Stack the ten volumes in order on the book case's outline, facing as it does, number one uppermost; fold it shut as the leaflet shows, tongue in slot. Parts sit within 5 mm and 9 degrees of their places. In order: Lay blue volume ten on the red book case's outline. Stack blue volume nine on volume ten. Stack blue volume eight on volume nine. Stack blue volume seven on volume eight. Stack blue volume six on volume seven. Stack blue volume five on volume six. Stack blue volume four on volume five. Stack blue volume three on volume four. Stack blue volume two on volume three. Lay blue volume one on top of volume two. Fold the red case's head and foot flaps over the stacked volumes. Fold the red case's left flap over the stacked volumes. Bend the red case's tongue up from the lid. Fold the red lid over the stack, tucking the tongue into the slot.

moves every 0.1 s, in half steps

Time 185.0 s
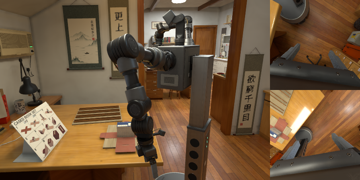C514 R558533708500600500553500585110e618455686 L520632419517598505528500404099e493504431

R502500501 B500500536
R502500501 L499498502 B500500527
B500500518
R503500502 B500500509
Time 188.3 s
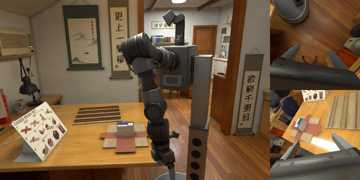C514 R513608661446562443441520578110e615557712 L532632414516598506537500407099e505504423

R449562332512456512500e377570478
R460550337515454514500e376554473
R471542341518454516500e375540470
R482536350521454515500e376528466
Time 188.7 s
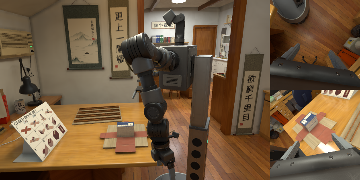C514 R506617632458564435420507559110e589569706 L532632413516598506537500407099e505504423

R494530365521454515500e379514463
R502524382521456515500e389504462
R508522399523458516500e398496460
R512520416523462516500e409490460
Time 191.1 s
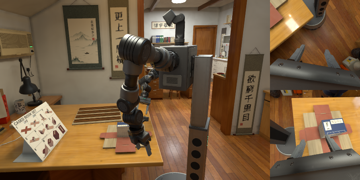C514 R512634588481579442403474496068e548571687 L510631454525595520567499426069e502504424

R511522493 L443498604505474489500
R512524491 L441498603506474490500
R512526491 L443498604505474491500
R514526492 L443498604505474491500
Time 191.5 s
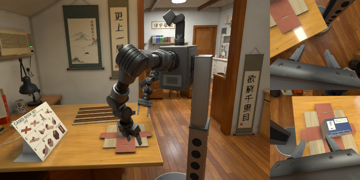C514 R515639587481579442403474496068e550575685 L498630476527592528580496440069e500515423

R514526492 L444498602506474490500
R512524491 L442496601506474490500
R512524491 L442498601505474489500
R512526491 L440498604505474489500
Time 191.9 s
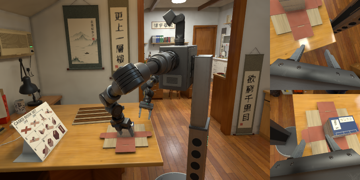C514 R517644585481579442403474496068e552579684 L487630494527589536588492453069e495532426

R512526491 L443498604505474491500
R512526491 L442496601505474491500
R514524492 L442496601505474491500
R514526492 L441496603504474490500e455570562
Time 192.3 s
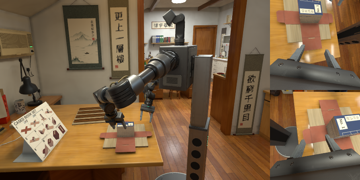C514 R520650583481579442403474496068e555583682 L474629517526585545595486472069e487550435

R514526492 L443498604504474490500e454562568
R512524491 L440498604505474491500e458556568
R511522493 L442498601505476491500e461552570
R512522491 L441498600505476491500e460546576
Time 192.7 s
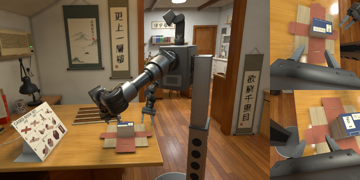C514 R523655581481579442403474496068e558587680 L462629539523582552597480489069e478562449

R512522491 L439508599505476491500e462542580
R509520494 L438522593505478491500
R509518494 L440546583503482495500
R508514495 L442568568502488497500
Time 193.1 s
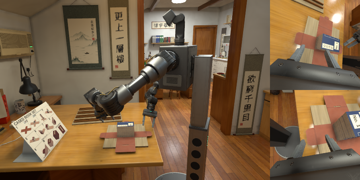C514 R524659580481579442403474496068e560590678 L449635557520579558597474502069e471571466

R508512495 L446586549
R506512494 L449592537
R505510496e499502497 L455592531
R504508498 L459586529
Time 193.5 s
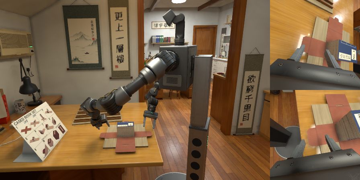C514 R526661579481579442404474496068e561591677 L439653565520579558596473503069e468577484

R503504499 L469568521
R504504498 L475546513
L488524504
hold
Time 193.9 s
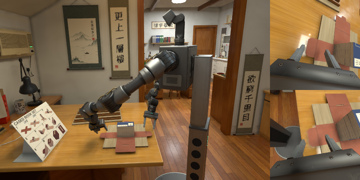C514 R526662579481579442403474496068e561591677 L435662568520579558596474503069e466579496

hold
R500500500
hold
R497508501 L503508499
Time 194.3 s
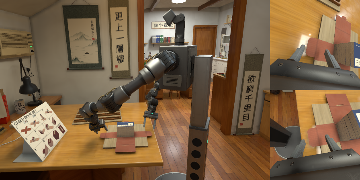C514 R526662579481579442403474496068e561591677 L435662568519579558597474503069e466579496

R496522500 L504524500
R494534499 L507536500
R493538500 L507538500
R491530499 L509532501
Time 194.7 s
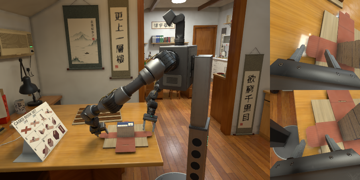C514 R524669578481579442403474496068e562594675 L436669568519579558597474503069e467581500

R487518499 L513518501
R488502500 L513502501500498500500
R494488499 L506488499
R497476501 L503476499
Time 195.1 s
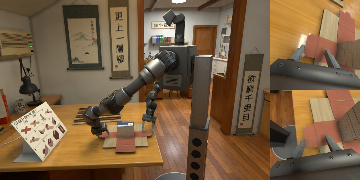C514 R523669578481579442403474496068e561594674 L438669568519579558597474504069e469583498

R496464500498500499500 L504464500
R488454500 L511454502502500501500
R482446498496500500500 L518446502504500500500
R472438499494500501500e470468514 L526440500
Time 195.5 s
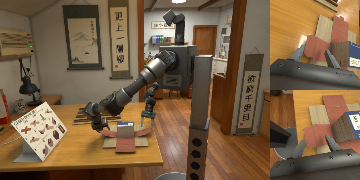C514 R521659578482578440403475496069e558590676 L440659568517578560597475504069e469581490

R463434499494500501500 L535436500506500499500
R456436499494500501500 L544440501506500499500
R453438497494498501500 L550442503506500499500
R447444498 L555446503506500499500
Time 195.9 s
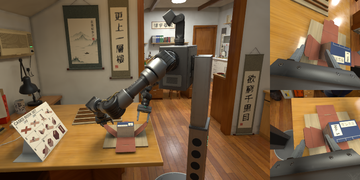C514 R513648578482576438403475497068e551583678 L447648568517577562597475504069e472581479

R440452498496498500500 L560452502506498499500
R437460499496500500500 L563460501506498499500
R438468497496500500500 L564468502506500499500
R443476498496498500500 L559476503506500499500
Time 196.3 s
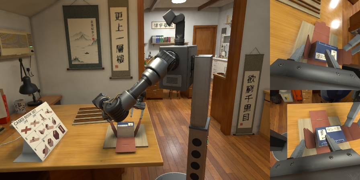C514 R499638577483574435403475497068e543577676 L461638569516574565597475504069e477581470

R444482499494498501500 L555484503506500499500
R452490501 L548490502
R461496499496500500500 L544496501504500500500e514502481
R465500500 L537500501
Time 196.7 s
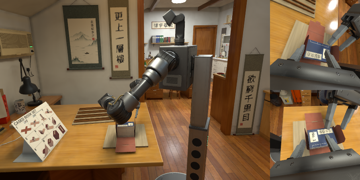C514 R490637577484572433403475497068e538574673 L471637569516572567597475504069e481582466

R469504500497500501500 L532504501503498499500
R474508500497500501500 L529508502503498499500
R478512501496500500500 L528514501504500500500
R481516500497500498500 L521516501503500502500
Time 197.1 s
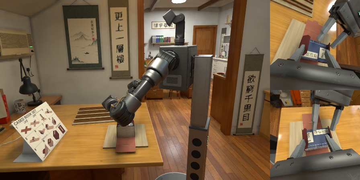C514 R485638577484570431403475497068e536574671 L476639569515571569597475504069e484584463

R484518499499500494500 L516518501502500504500
R488518500499498490500 L512518500502500508500
R491518499497498489500 L510518499503500511500
R491516499498500487500 L507514500501500510500
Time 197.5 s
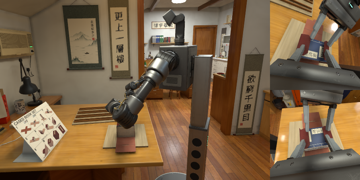C514 R482642577490570429402482496068e533575667 L479642569511571570598481504069e488586461

R496516500499500486500 L504512500502500508500
R494514501501500484500 L504512500501500506500
R496516500501500484500 L502510501501498506500
R496514500501500484500 L502508501
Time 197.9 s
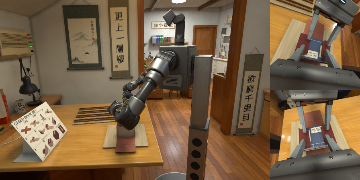C514 R481645577498571429400494496068e530574662 L479644569507570571599486504069e490588461

R497512501499500486500 L502508501
R497510501500500488500 L502500497
L501486491
R500502500 L499474486
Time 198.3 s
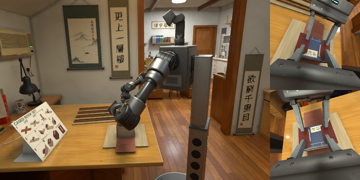C514 R481646577503570429400501496068e527573658 L480643568507570571599486505069e491588459

L499472486
L502480489
hold
hold
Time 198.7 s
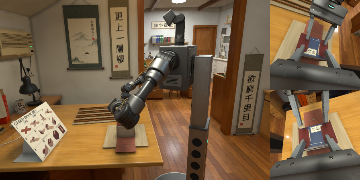C514 R481646577503571429400500496068e527573658 L480640566507570571599486505069e490585457

hold
L500494481500500500540
L501490461500500500540
L502486433501498498540
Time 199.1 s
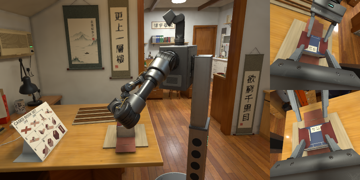C514 R481646577503570429400501496068e527573658 L480638561507570571599486505078e491583454

L505486416500496496539
L508492418499488490500
L510502434499480483500
L512512451498474477500
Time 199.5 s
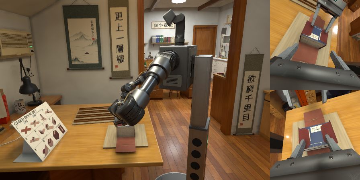C514 R481646577503571429400500496068e527573658 L482638545506570571596477515110e496572440

L510516464498470477500
L512518472496470476500
L512518477497470475500
L509520477499470476500
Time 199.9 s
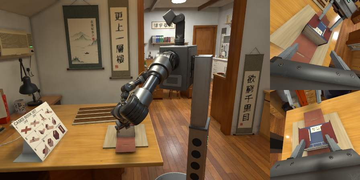C514 R481646577503571429400500496068e527573658 L484641540503571570585462535110e500569436

L510522476499470476500
L512520477496472476500
L511518479496472476500
L511520479498472477500
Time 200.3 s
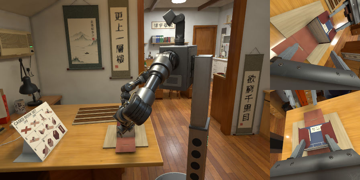C514 R481646577503571429400500496068e527573658 L486645535501572569568449552110e503568433

L510520476499470476500
L512520477497470475500
L512520477496470476500
L512520477498472477500
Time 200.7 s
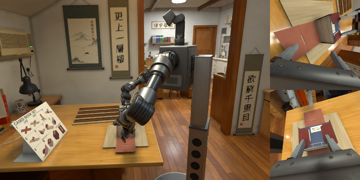C514 R481646577503571429400501496068e527573658 L488650530499574568546440566110e506568431

L510520476498472477500
L509518477496470476500
L512520477497470475500
L512520477499470476500
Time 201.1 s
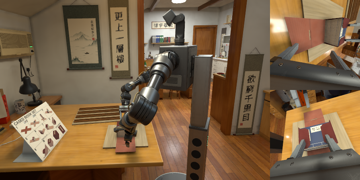C514 R481646577503571429400500496068e527573658 L490653526498575566523436573110e509567429

L512520477498472477500
L511518479496474479500
L508514484497478482500
L505508491
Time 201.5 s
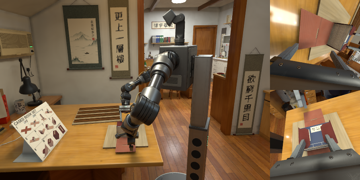C514 R481646577503571429400500496068e527573658 L493657521497577564498436577110e511567428

L501502498499496497500
L500500500
L500500500
hold
L501508503
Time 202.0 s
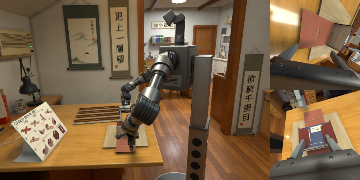C514 R481646577503571429400500496068e527573658 L493657521497577564497436577110e511567428

L500522507
L501532510501500498500
L502534513
L501524514
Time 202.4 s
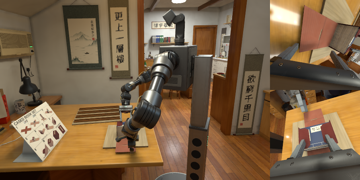C514 R481646577503571429400500496068e527573658 L493663523497576564497436576110e513572431

L501510514
L498494511
L500480507
L500468507
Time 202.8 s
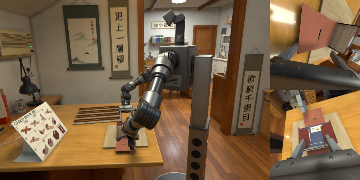C514 R481646577503571429400500496068e527573658 L493662525497577564496436577110e513573432

L499456509502500501500
L499444513504500500500
L500432523507500500500
L500424535512500500500
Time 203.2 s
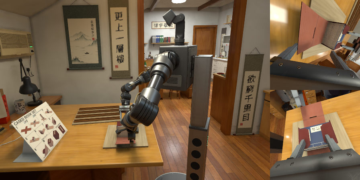C514 R481646577503571429400500496068e527573658 L493651528497575566497434575110e510568429

L498420546513500501500
L498422557514500499500
L496430571516502501500
L496442580521502501500
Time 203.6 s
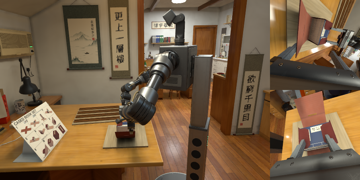C514 R481646577503571429400500496068e527573658 L492636539497568573497427568110e507567430

L496454587523500500500
L496464589523500500500
L499476586525500501500e503562544
L498488576523500500500
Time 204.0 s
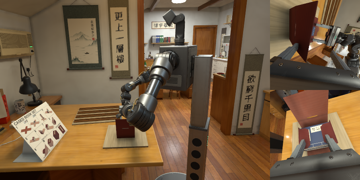C514 R481646577503571429400500496068e527573658 L492628559497553585498415553110e507579438

L497494566523500500500
L496498552521500501500
L499502539521500501500
L499506528518500502500
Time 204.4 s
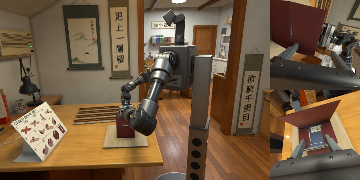C514 R481646577503571429400500496068e527573658 L491627568497542591498409542110e510588445

L500512519518500502500
L499512513516498501500
hold
hold
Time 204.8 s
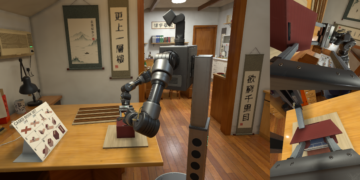C514 R481646577503571429400500496068e527573658 L491629571496533594498406533110e514592447

L501500503
hold
R500500500500500500482
R500494500
R501488503
R498488518 L500504504503502499500
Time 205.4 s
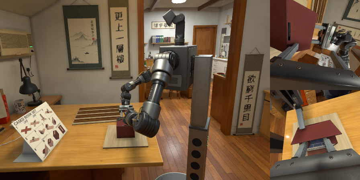C514 R481645577503571429400500496051e527572659 L491629571496533594498406533110e514592447

R497492538 L501508506504502500500
R498494557 L500512507504500500500
R497496569e511480542 L500514507
R497498578498508499500 L501512506503500499500
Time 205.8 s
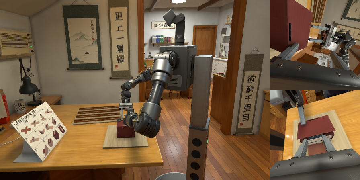C514 R481644587503571429400500496050e529570665 L491631572496531595498405531110e515593448

R495502577500516496500 L500510504504500500500
R494508562501526494500 L501508503
R494514548502534492500
R494518536502538492500
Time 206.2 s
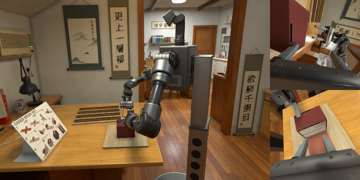C514 R480645600495571430401503510050e536571674 L491632572496529596499404529109e515594449

R493518531502538492500
R496520530502538492500
R496518530502538492500
R496518530502538492500
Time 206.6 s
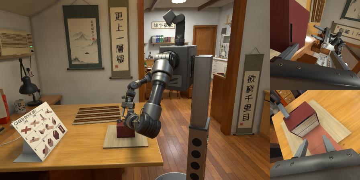C514 R479649607479574436409509540050e544576679 L491632572496529596499404529109e515594449

R494518529502538492500
R494520532502538492500
R494518532502538492500
R496518533502538492500
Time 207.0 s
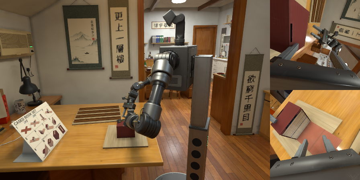C514 R478652612469576443421513560050e551581682 L491632572496529596499404529109e515594449

R497518531502538492500
R497520531502538492500e525514506
R496520533502538492500e521512504
R496520533502538492500e521514501
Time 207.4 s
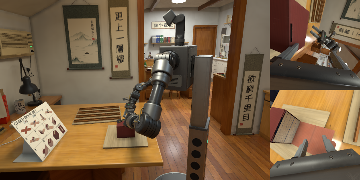C514 R477656619459579454441516580050e557584683 L491632572496529596499404529109e515594449

R496520533502538492500e520514498
R497520531502538492500
R496518533502538492500
R499520532502538492500
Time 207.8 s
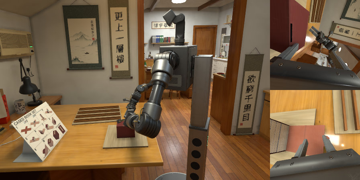C514 R476661626453583469470517594050e560587682 L491632572496529596499404529109e516594449

R498518534504538493500
R501518529504534493500
R500514523501528494500
R499508513499516497500
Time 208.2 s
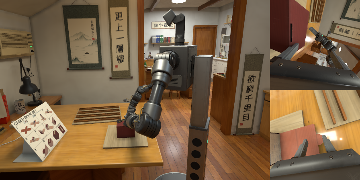C514 R476664632451585483494516599050e562590680 L491632572496529596499404529109e516594449

hold
hold
hold
R497514501503498499500
